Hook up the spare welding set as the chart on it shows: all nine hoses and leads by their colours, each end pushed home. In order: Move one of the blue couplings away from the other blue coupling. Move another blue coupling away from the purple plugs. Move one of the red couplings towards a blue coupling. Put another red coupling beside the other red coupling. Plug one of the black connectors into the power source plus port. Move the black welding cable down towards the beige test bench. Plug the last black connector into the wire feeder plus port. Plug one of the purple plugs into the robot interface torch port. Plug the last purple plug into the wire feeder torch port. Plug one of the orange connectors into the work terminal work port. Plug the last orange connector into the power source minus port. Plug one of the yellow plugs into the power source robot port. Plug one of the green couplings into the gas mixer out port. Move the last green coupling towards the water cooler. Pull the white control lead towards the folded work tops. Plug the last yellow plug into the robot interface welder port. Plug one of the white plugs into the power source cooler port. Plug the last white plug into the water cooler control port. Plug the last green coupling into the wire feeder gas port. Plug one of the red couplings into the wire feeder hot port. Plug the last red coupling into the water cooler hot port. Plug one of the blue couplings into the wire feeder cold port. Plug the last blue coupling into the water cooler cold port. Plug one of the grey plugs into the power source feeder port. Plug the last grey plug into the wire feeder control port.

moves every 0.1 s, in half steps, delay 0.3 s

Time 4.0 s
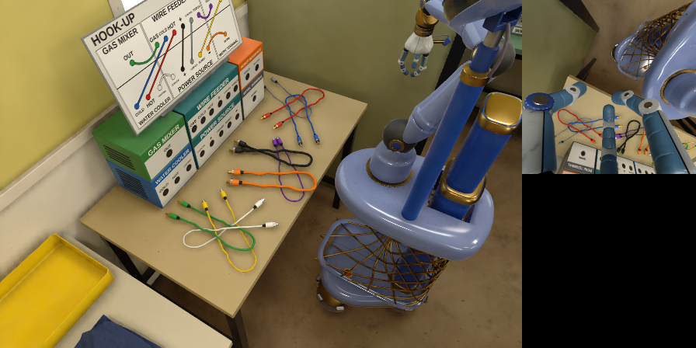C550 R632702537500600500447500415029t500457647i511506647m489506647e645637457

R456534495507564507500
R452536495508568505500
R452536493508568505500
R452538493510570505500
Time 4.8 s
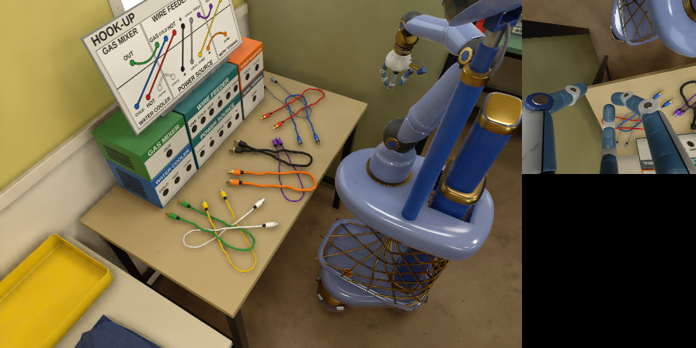C550 R615715535498599511401500484028t500457647i510506646m490506646e634634452

R452538495510568499500
R452538495508568499500
R452536495508568497500
R452536495507568495500
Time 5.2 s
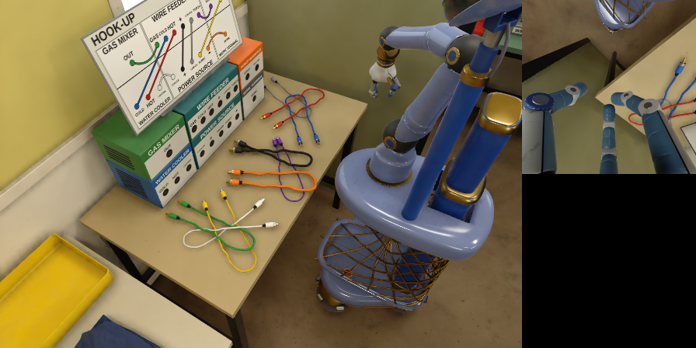C550 R605723535507598517406501535028t500457647i510506646m490506646e626632452

R450538497507570495500
R450538497507570495500
R452536497505568494500
R452536497503568494500
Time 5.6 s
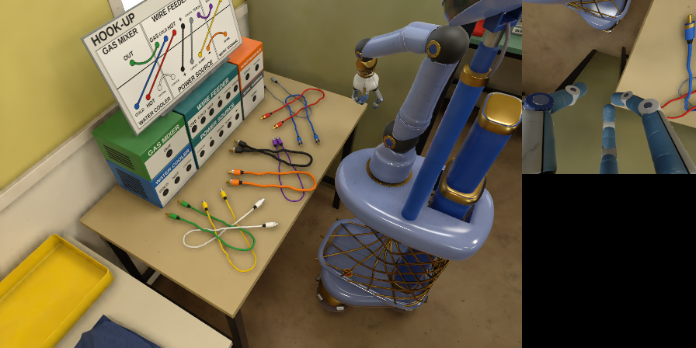C550 R595732534520597516436501577028t500457647i510506646m490506646e615629460

R452538497503570494500
R452538497501570492500
R454538497501568492500
R454538499499568492500
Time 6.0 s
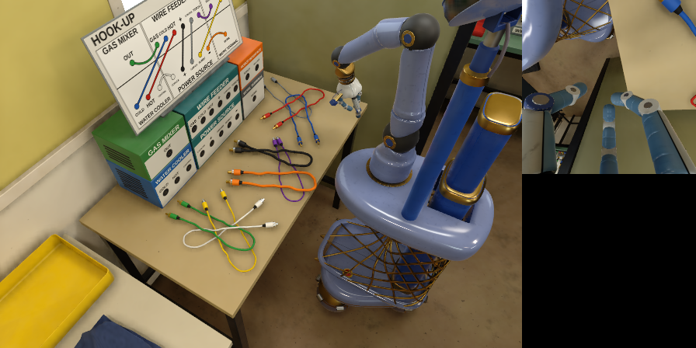C550 R584740533532595505483500599028t500457647i510506646m490506646e602629476

R454536499497568492500
R454536499497568494500
R456538497497568494500
R456538497494568495500
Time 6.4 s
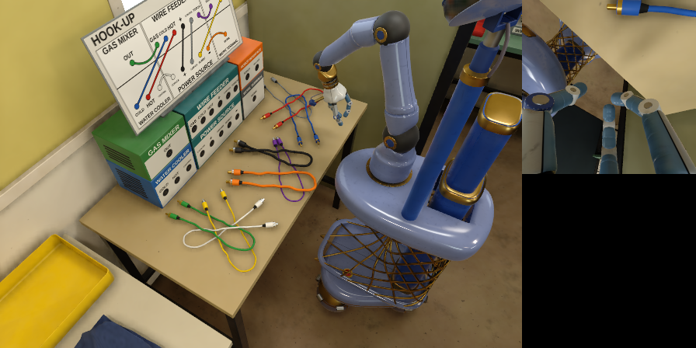C550 R574748532537592486535500594028t500457647i510506646m490506646e589635491

R456538499492568495500
R456536499492570497500
R458536498494568499500
R464532498494560499500
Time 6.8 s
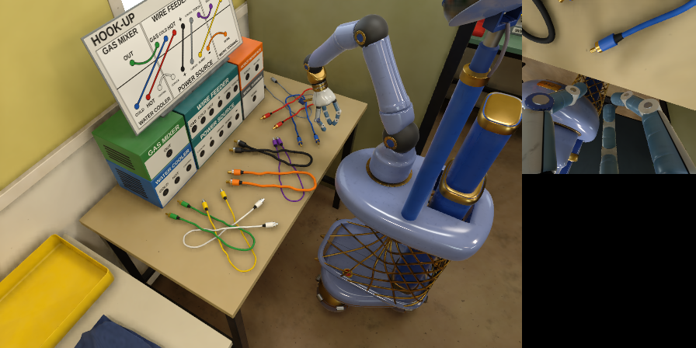C550 R565755531531589468573499569028t500457647i510506646m490506646e579643503

R470526499494548499500
R484514500496528502500
R496504500500510502500
hold
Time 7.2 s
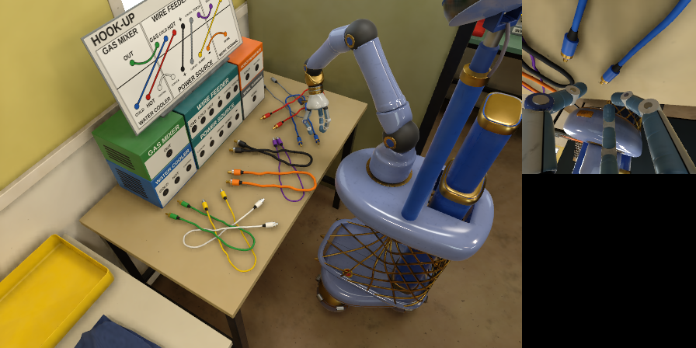C550 R555763530514586452597499526028t500457647i510506646m490506646e574650511

R500498500
hold
hold
hold
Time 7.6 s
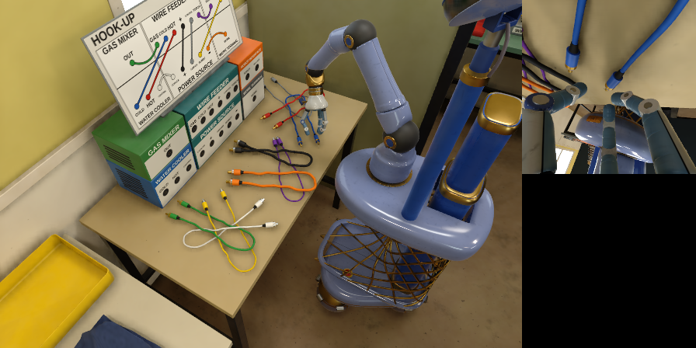C550 R553765530507586449599500513028t500457647i510506646m490506646e574651513

R502498500
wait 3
R508516505520496504500
R515532508538494506500
R514540505532494505500
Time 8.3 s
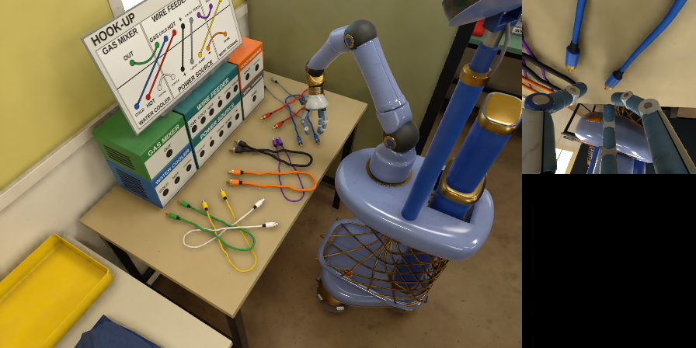C550 R553765530507586449599500514028t500457647i510506646m490506646e574651513

R506542505520496504500
R502528502
hold
R500502498i502500502
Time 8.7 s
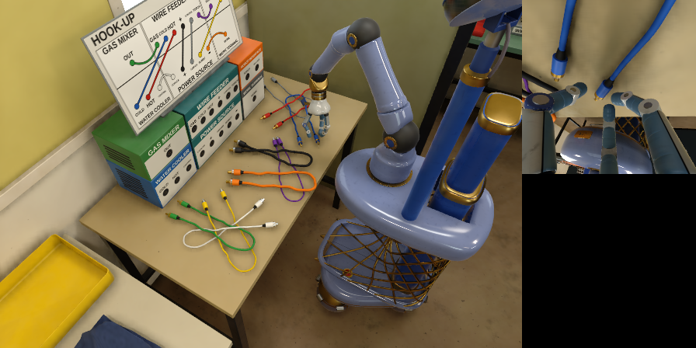C550 R555770531506593464599500516028t500457647i510506646m490506646e575648509

R500502500i504501503
Rt500510500i502500503m505497499
Rt500514503i501500502
Rt500517501i497498499
Rt500518499i496497498
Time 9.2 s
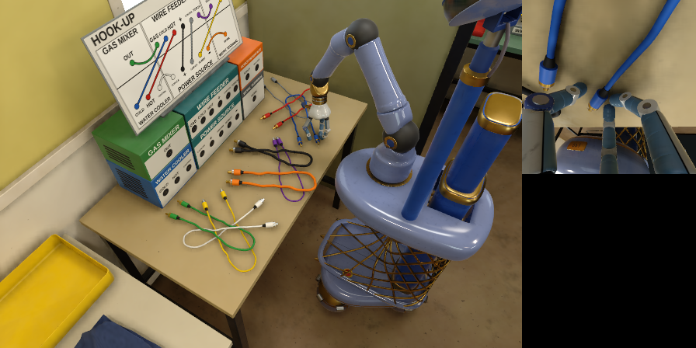C550 R555774532505595470598500518026t500457647i508505646m490506646e574649509

Rt500521497i496497498
Rt500520497i497498499
Rt500519497i496496498m502498499
Rt500522494i495493496m504495497
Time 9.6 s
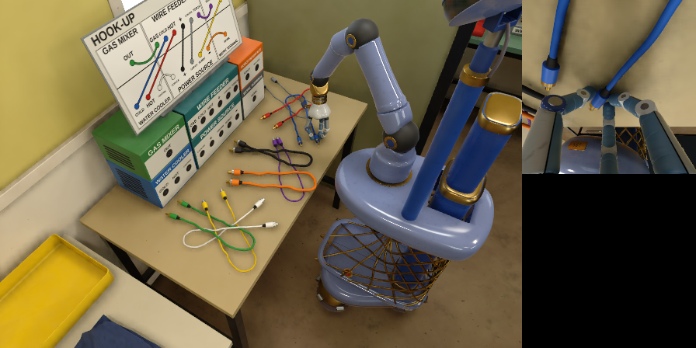C550 R555774532505595470598501518013t500473649i507504646m493504646e574648509

Ri494488494m505491495
Ri493485492m506487494
Ri493481490m507484491
Ri493479489m509481490
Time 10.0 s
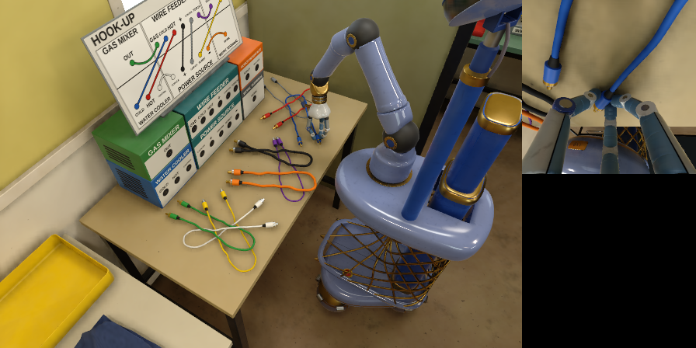C550 R555774532504595470598502518011t500479651i507508647m493507647e575648509

hold
hold
R500482498t500519492i495497497m505496497
R500456498t500532484i481489486m519488486
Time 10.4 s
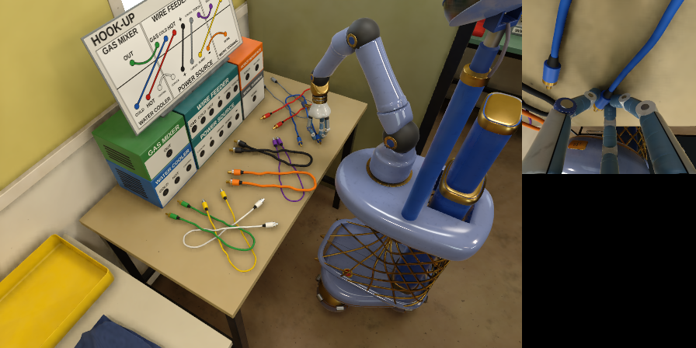C550 R555773532504595470598502518010t500478651i506505646m493506646e575648509

R500438498t500543473i469482472m530481472
R500440500t500543471i466476464m534476464
R500464500t500541473m533476465
R500488500i468474465
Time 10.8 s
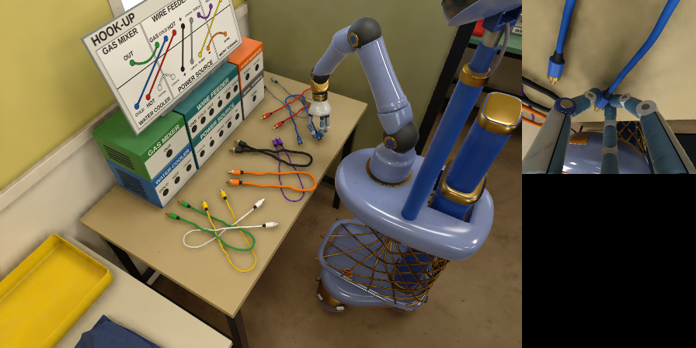C550 R555771532504595469598501518010t500478651i506506646m494506646e576646506

hold
hold
R512500521500492500500
R523502547500482500500
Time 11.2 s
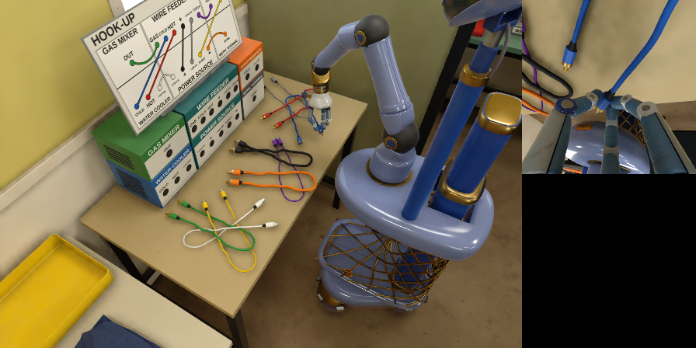C550 R555761532505595470598500518009t500482650i505508646m495508646e579642502

R535504572498474500500e504522543
R543504589498466498500e505530553
R548504597500462498500
R548504597500462500500
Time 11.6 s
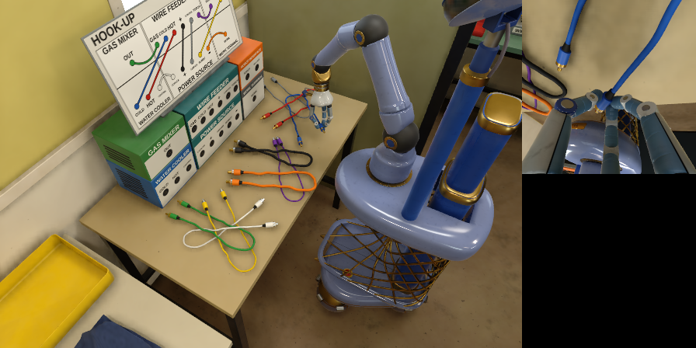C550 R558761537507595470597500524009t500482650i505508646m495508646e579644504

R548504597500462500500
R550504600500462498500
R548504597500462498500
R546506595500462498500
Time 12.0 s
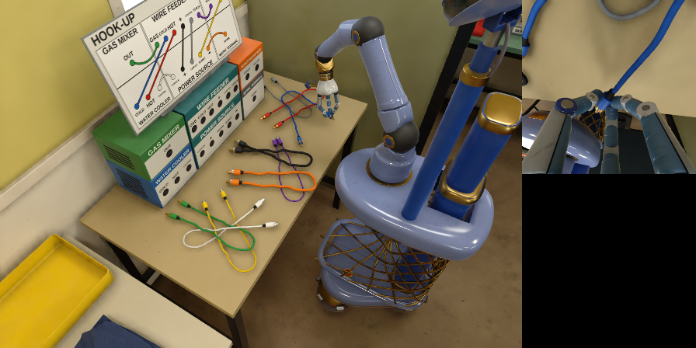C550 R567762554515595471589500546009t500482650i505508646m495508646e580651516

R542510583500466500500
R532514564502474500500t500540474i468473464
R516524536502486500500
R507534515502494498500
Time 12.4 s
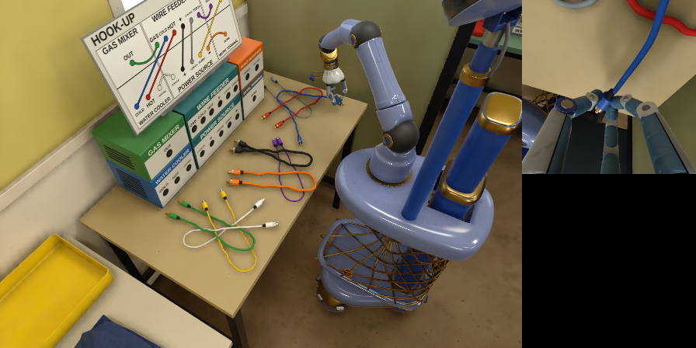C550 R579763578524594475570501571009t500482650i505508646m495508646e582660527

R500540504
R498536500
R500522500
hold
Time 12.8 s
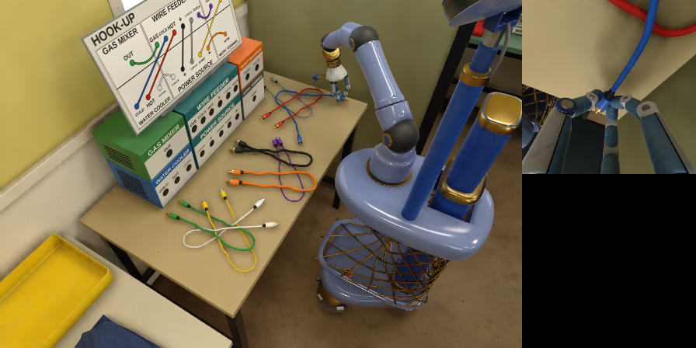C550 R584768588527594478560501580008t500482650i505508646m495508646e583667533

hold
hold
Rt500507495i496495495m499495499
Rt500490497i508505500m495498501
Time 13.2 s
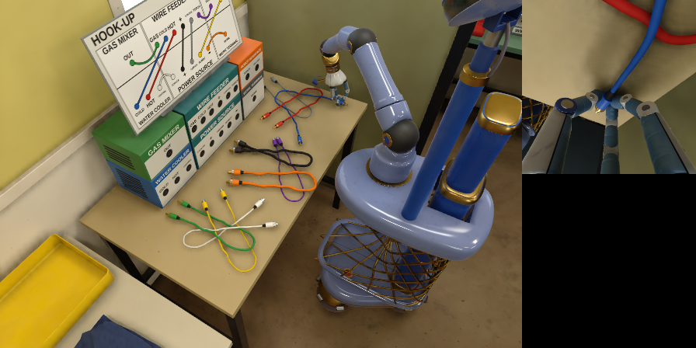C550 R584773588527594479560500580008t500482650i505508646m495508646e582670534

Rt500490497
Rt500490496i508505500m493497501
Rt500485498i501500501
Rt500478500i497497501m498500500
Rt500483502m501501500
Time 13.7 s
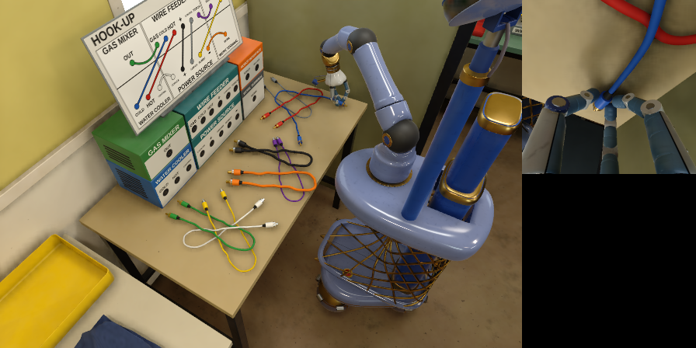C550 R584773588527594479560500580017t500474647i510510645m492506646e582670534

Ri497498500m502501500
Rt500500501i499498500
Rt500504500i500498500
Ri500498500
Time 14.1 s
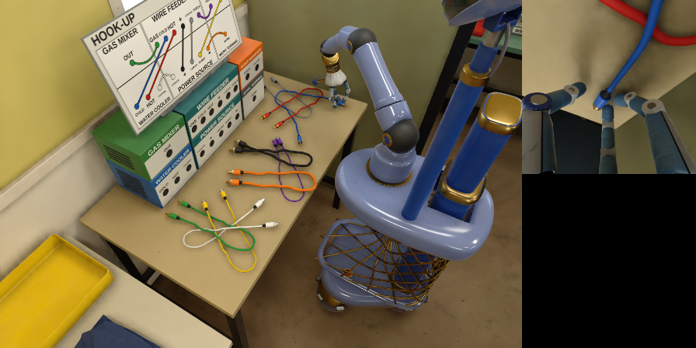C550 R584773588527594479560500580033t500453647i510510646m488505647e582670534

hold
R500496500
R500476500
R496456496
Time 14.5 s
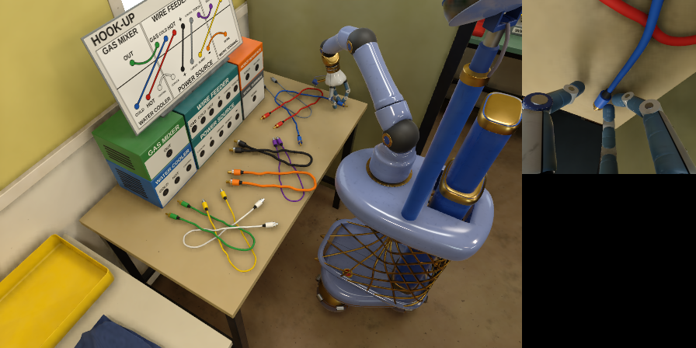C550 R584773588527594479560500580031t500454647i510508646m489506647e582670534

R484454480500508500500t500501500i500499501
R470464461496518498500i501499501
R458478443494524495500t500502499e488478477
R449488432494528495500
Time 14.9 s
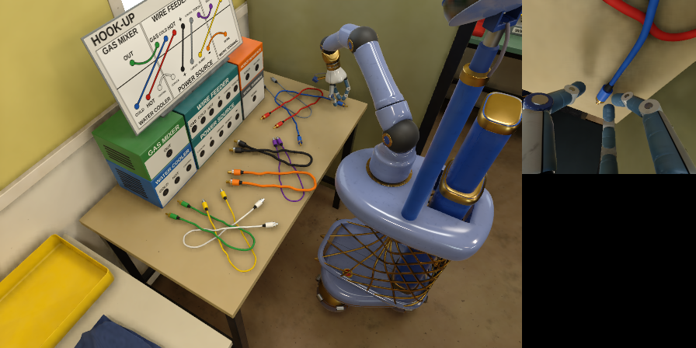C550 R584768588527594479560500580030t500455647i509507646m489506647e582667532

R445494428494532495500
R443494426492532495500
R443496426492532495500
R445494428492532497500
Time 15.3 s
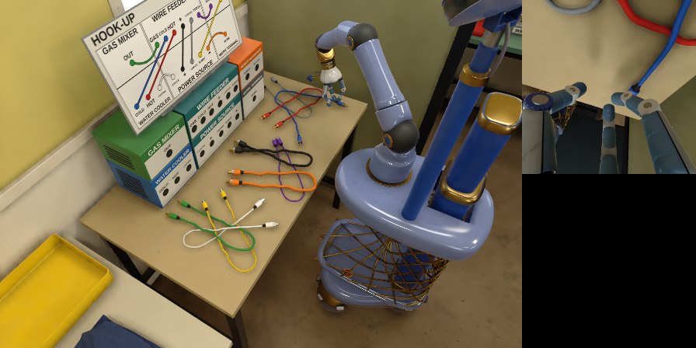C550 R575763576525593473573500569029t500457647i510506647m489506647e579662527

R445494426492532497500
R445494426492532497500
R445496426492532499500
R445496428492532499500
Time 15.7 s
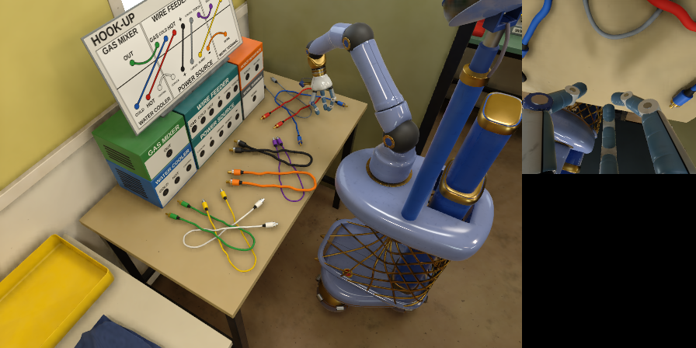C550 R562762560521591463587500549029t500457646i510506647m489506647e575658521

R445494428492532499500
R445494428492530499500
R452494437494526499500
R463496450494522501500
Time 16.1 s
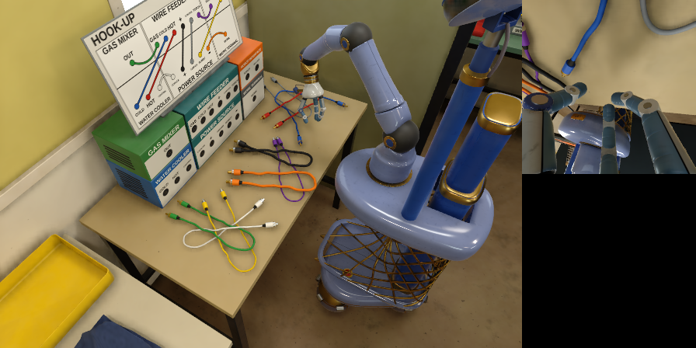C550 R550761543512588455596500527029t500457646i510506647m489506647e572655515

R479498474496514502500
hold
R500500500
hold
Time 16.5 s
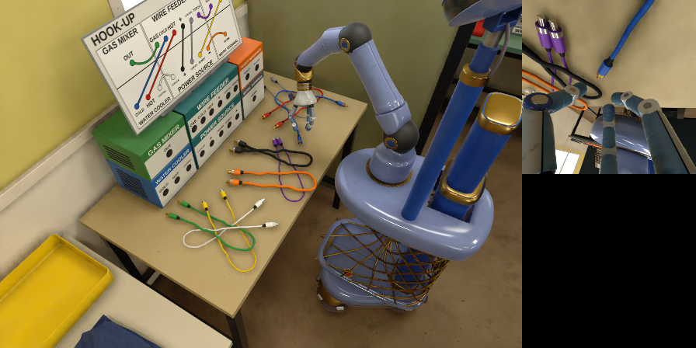C550 R539760529503586449600500507029t500457646i510506647m489506647e570652510

R502502500
R500520504500498500500e498512516
R497538508500496500500
R497548510500496500500
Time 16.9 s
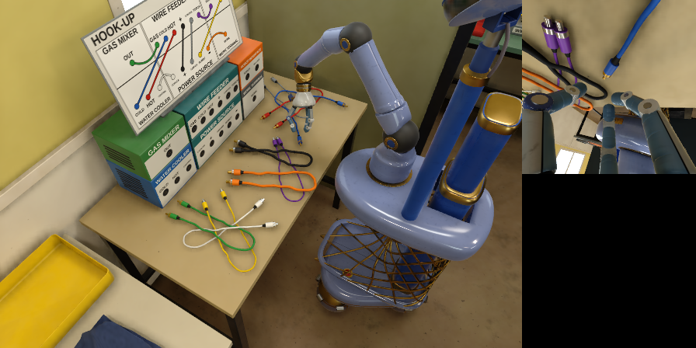C550 R538760528502586449600500505029t500457646i510506647m489506647e570651510

R499552508
R499546506500498500500
R500536504
R500520500
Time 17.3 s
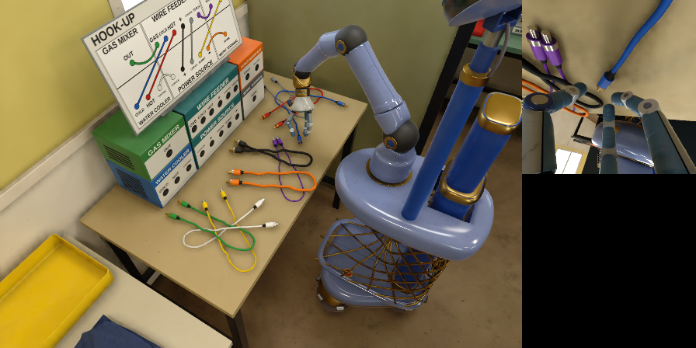C550 R538768530504585448600500507029t500457646i510506647m489506647e568656514

hold
Ri505500502
Ri508500503
Rt500510500i503499502m505497498
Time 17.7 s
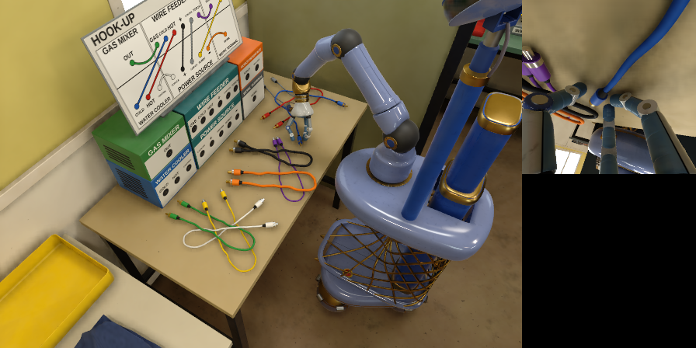C550 R538774531504585448600500508027t500457646i507506645m489506647e565661517

Rt500512504i501499502
Rt500516502i498497500
Rt500518500i497495500
R500504498t500522497i497496499
Rt500522495i498499499
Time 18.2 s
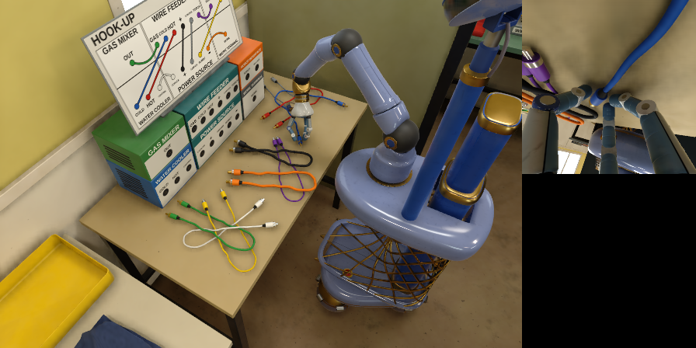C550 R538774531504586448600500508017t500466649i507505646m493504646e565661517

Rt500523494i497498497
Rt500523492i497494495m503497499
Ri497489494m505492497
Ri496483492m506487495
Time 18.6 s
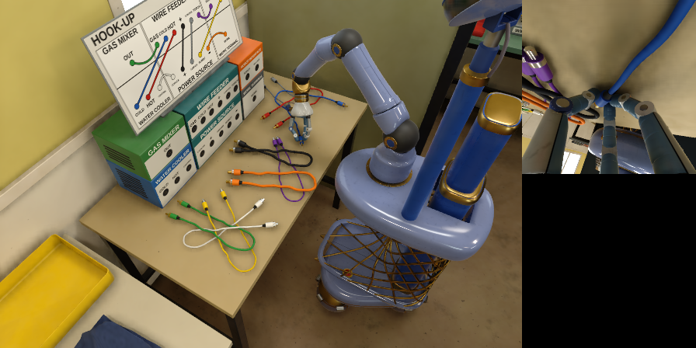C550 R538774530503585448600501508011t500478650i506507647m493506646e566660517

Ri494479490m508482493
Ri491478489m508478491
Ri491478490m508478490
R500500500t500514494i496495497m506493496
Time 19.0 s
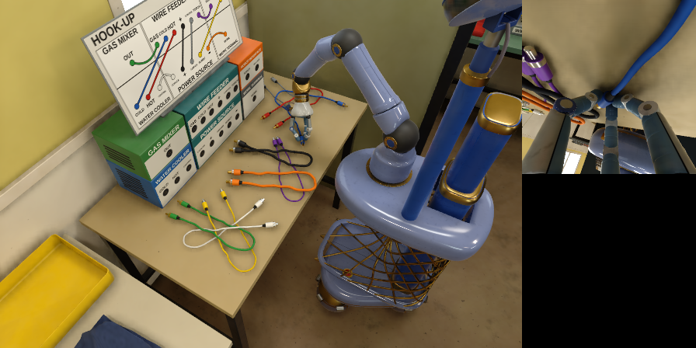C550 R538774530503585448600501508011t500481650i507509646m494508647e566661517

R500478500t500527486i482487486m520486484
R500452498t500539476i470481472m532479470
R500438498t500541473i466476465m534475463
R500440500t500539474
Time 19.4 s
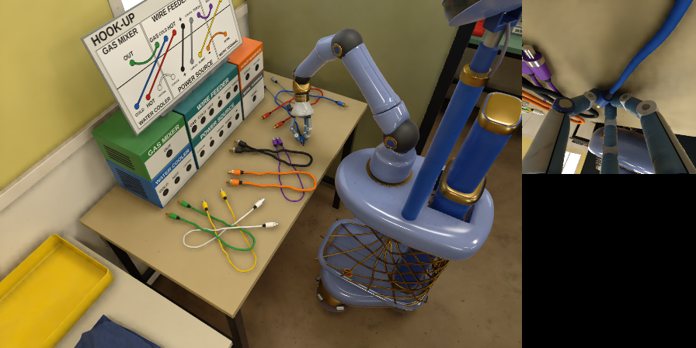C550 R538773531504585448600501508011t500479650i507507647m494507647e566660517

R500462500m533474463
hold
hold
hold
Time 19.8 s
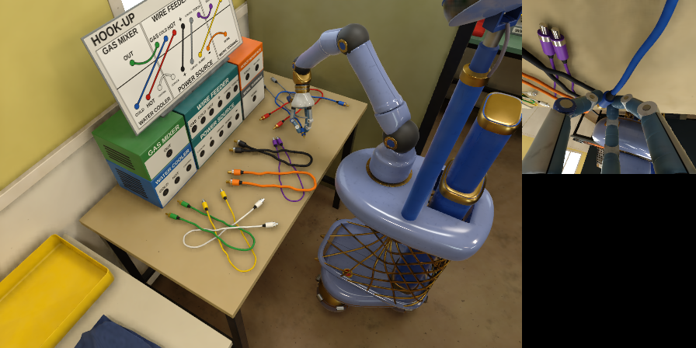C550 R538761530504586449600500508009t500482649i506509646m496509646e569654512

R526502505500492500500
R555504510500480500500
R583506513500470500500
R599508514500464498500
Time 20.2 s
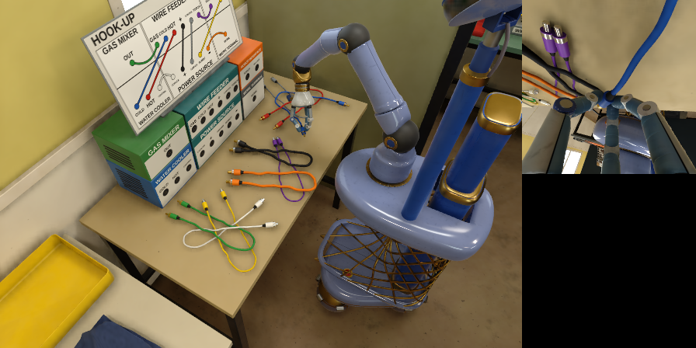C550 R539761530504585448600500509009t500482649i506509646m496509646e569654512

R595510512500466498500
R579514510500470498500
R550524507500480498500
R520536502
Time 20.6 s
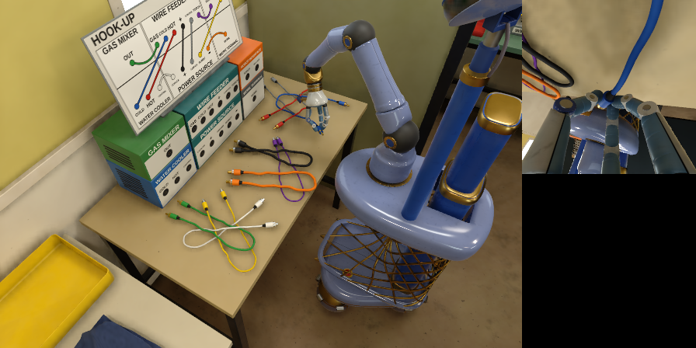C550 R557763533516585451595500531009t500482649i506509646m496509646e573652513

R504540500500498500500t500537475i468474465
R500538500
R500524502
hold
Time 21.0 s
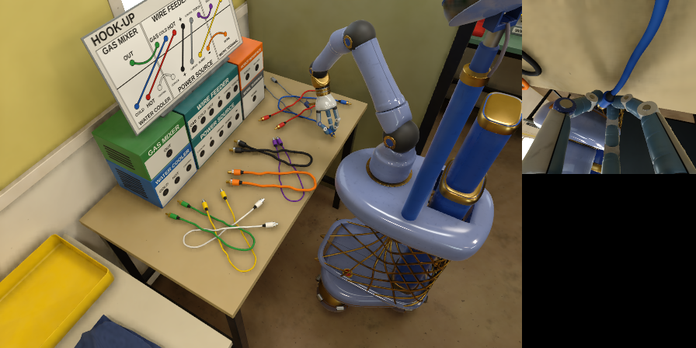C550 R567769534522585452591500542009t500482649i506509646m496509646e574653515

hold
hold
Rt500521488i481484484m519482482
Rt500487498i503502500m494497500
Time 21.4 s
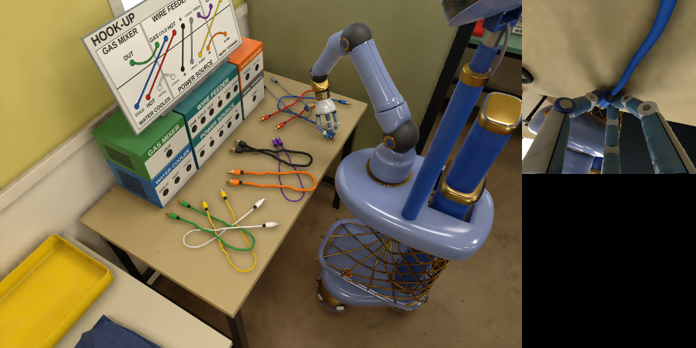C550 R567773534522585452591500542009t500482649i506509646m496509646e572656518

Rt500490496i505503500
Rt500490496i503503500
Rt500485498i501501501
Rt500481501i500497501
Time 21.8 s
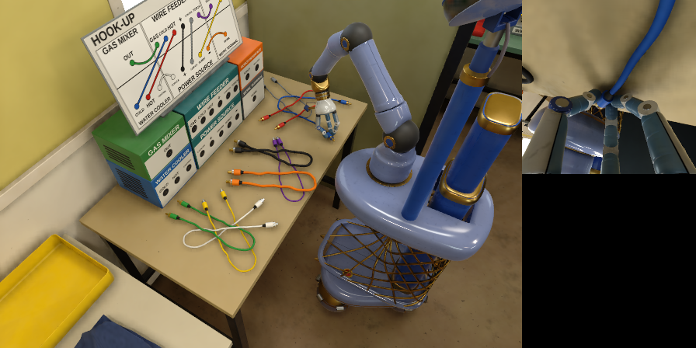C550 R567773534522585453591500542010t500479648i507508646m495507646e572656517

Rt500487502
Rt500495501i500497500
Ri500498500
Rt500501500
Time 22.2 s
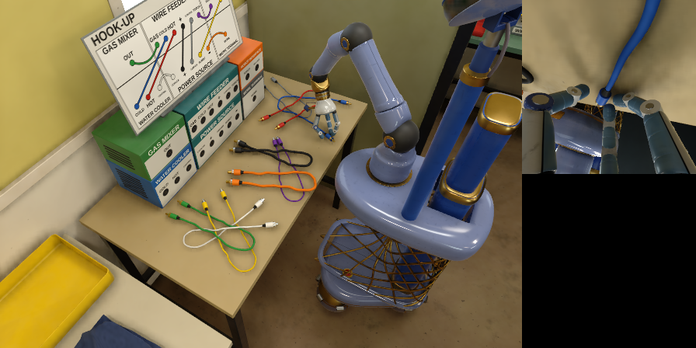C550 R567773534522585453591500542026t500461645i510510646m490506646e573656517

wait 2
R500476500
R500452500500496500500t500501500
R494452499500480500500
R486466503500462500500e496488481
